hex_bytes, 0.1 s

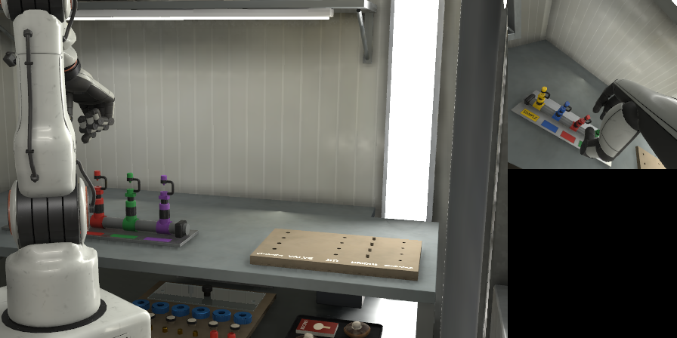R -409 247 1554, -1 100 1, 28 -1 96, 23, tips 23 35 155, 24 97 156, 9 62 105, -14 57 94, -31 55 84. Base. Camera 472, 0 19 98, 100 -1 0

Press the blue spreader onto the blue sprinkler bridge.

7787A47E7800800800D59800800800800800800800800800800800800800800800800800800
